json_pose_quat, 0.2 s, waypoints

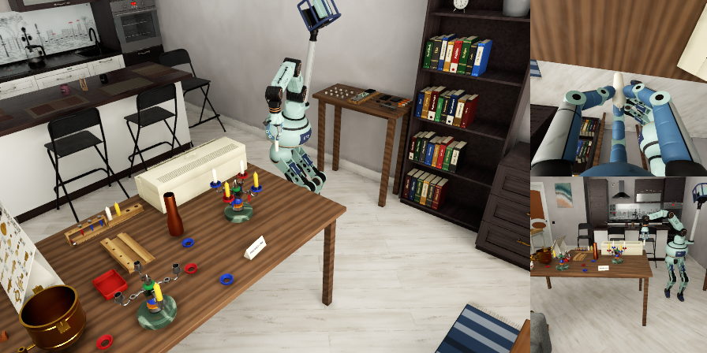R 206 -576 305, 0 -1 -100, -87 49 -1, 14, tips 0 -14 146, 13 8 146, -14 8 146. Base. Camera 1359 -2127 1230, -54 67 -52, 80 60 -6
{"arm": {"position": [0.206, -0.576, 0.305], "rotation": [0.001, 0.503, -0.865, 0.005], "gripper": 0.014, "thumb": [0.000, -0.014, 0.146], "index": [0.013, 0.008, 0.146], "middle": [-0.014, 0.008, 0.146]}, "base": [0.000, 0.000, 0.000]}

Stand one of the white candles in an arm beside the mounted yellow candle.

{"arm": {"position": [0.206, -0.577, 0.305], "rotation": [0.001, 0.502, -0.865, 0.004], "gripper": 0.000, "thumb": [0.000, -0.005, 0.141], "index": [-0.004, 0.001, 0.137], "middle": [0.002, 0.001, 0.138]}, "base": [0.038, 0.002, -0.041]}
